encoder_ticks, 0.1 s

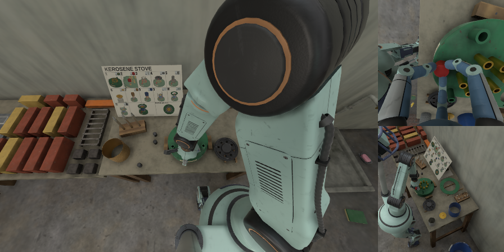R joints -42 25 139 -24 11 82, 220 215 82, 0 0 -100, 96 -29 0, 24, tips 0 -19 145, 19 6 145, -16 14 145. Torso joints 294. Base. Head 0 62. Camera 35 211 747, 46 0 -89, 0 -100 0
1571,2334,3634,1773,2177,2986,24,0,-19,145,19,6,145,-16,14,145,294,0,0,2048,2049,2757

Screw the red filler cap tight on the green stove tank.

1572,2330,3636,1778,2179,2982,9,1,7,129,-20,-5,117,13,-14,118,294,0,0,2048,2047,2755
